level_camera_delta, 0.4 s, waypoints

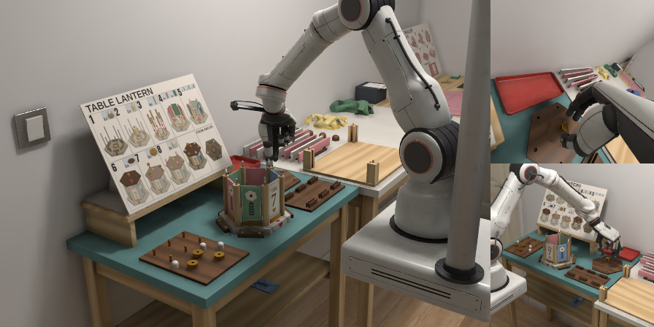R 60 639 1725, 0 100 -1, 13 1 99, 40, tips 22 36 177, 34 97 178, 9 97 178, -14 57 94, -30 55 84. Base. Camera 720, -1 35 94, 100 3 0

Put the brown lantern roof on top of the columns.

R499502500501500500499t500501500m500500500r500500500l500500499 B500500500
